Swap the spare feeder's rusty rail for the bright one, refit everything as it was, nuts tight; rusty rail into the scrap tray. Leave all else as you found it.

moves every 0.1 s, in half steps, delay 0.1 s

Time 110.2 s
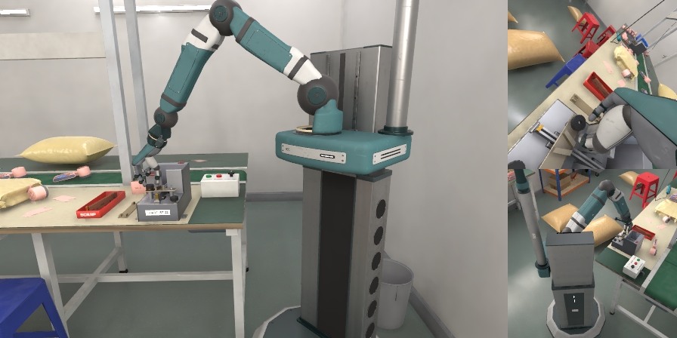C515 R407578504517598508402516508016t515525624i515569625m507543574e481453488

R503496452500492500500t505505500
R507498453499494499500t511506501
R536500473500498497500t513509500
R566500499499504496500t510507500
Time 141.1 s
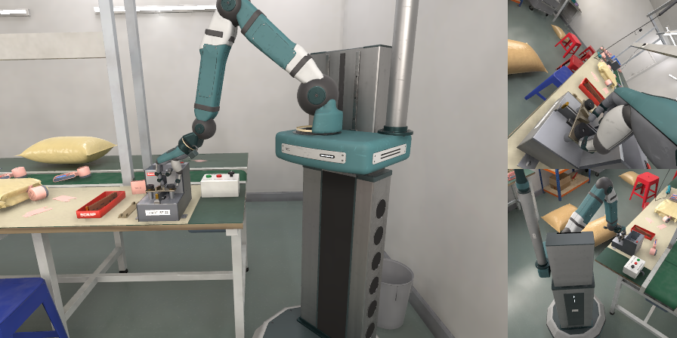C515 R425577500488598515401486509021t509520625i515569625m506544574e487446487

R518498487t511508500
R511498497t505505499
Rt501501500
Rt499499500
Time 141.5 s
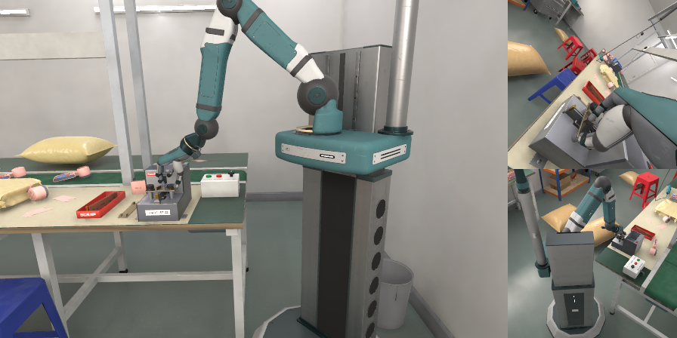C515 R428577497487598515401486507015t517526624i515569625m506544574e488445486

hold
Rt499499500
hold
R500502503
hold
R501502501500500500500
R500502500
hold
R500498500
R501476501
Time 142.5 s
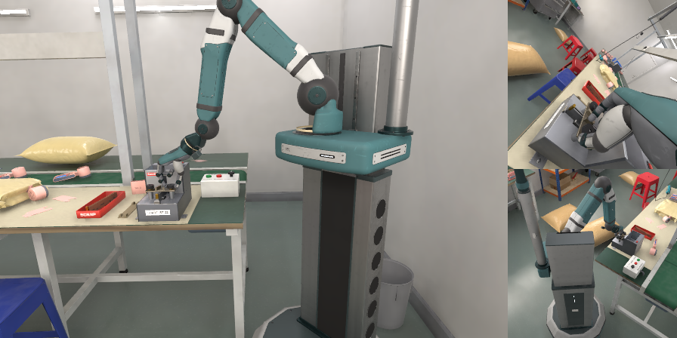C515 R428577497487598515401486507016t516525624i515569625m506544574e488445486

R504452504500502500500t499494500i500506500
R513434507t499484500i500516500
R515432510500504500500t500485500
R513442510
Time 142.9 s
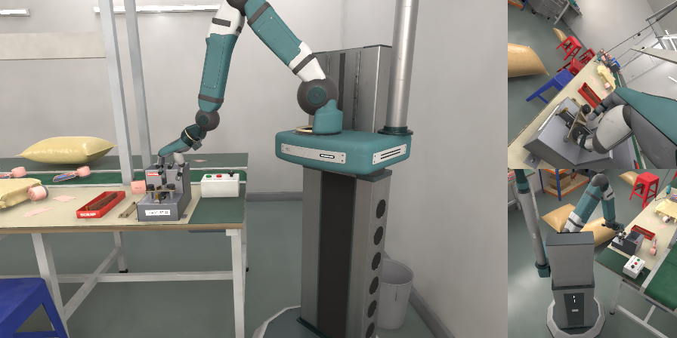C515 R429568498487598515401486508025t515519625i515575625m506544574e496438484

R510458507i500503500
R507478504t500499500
R503492503
hold
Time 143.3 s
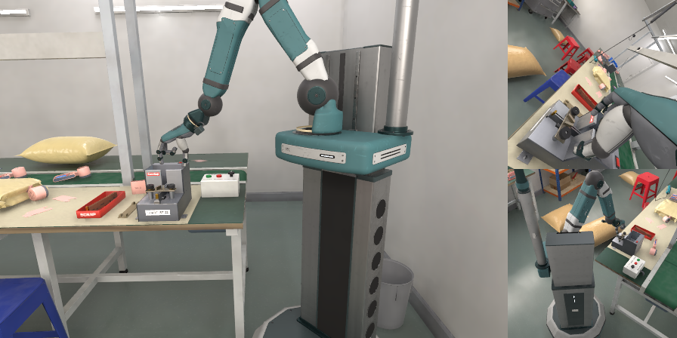C515 R432559499487598515401486509040t515509624i515584625m506544574e505432483

hold
hold
hold
hold
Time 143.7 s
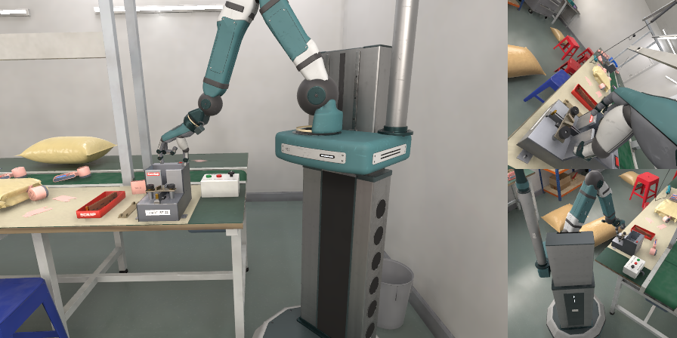C515 R432559500487598515401486509040t515509624i515584625m506544574e505432483

hold
hold
hold
hold
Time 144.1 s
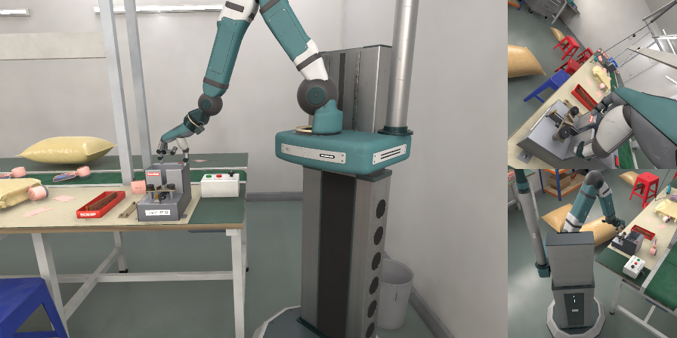C515 R432559500487598515401486509040t515509624i515584625m506544574e505432483

done
